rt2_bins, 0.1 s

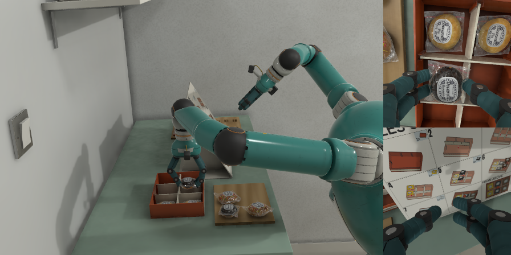R 462 -190 230, 71 -3 -71, -5 -100 -1, 15, tips 0 -16 145, 12 16 147, -12 15 147. L 581 134 66, 1 0 -100, 95 30 1, 39, tips 0 28 145, 12 -28 147, -12 -28 146. Base. Camera 142 1418 671, 29 -91 -30, -96 -29 -6

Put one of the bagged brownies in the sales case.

0 128 128 128 128 128 128 225 128 128 128 128 128 128 128 128 128 128 128 128 128 128 128 180 128 130 128 128 126 128 128 126 128 128 128 128
